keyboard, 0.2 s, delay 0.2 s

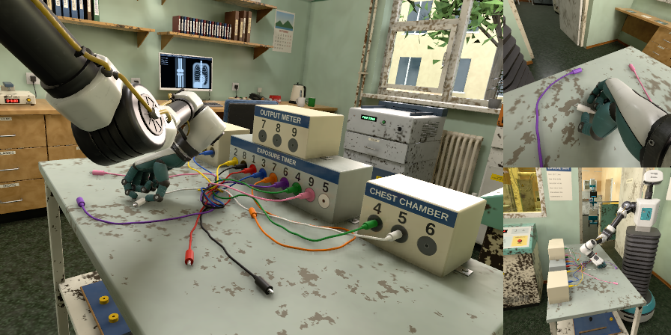R -223 302 716, -15 90 -41, -94 0 33, 11, tips 17 29 106, 17 65 108, 6 44 74, -10 41 66, -21 40 59. Base. Camera 1109, 2 27 96, 100 -8 0

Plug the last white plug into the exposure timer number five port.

-
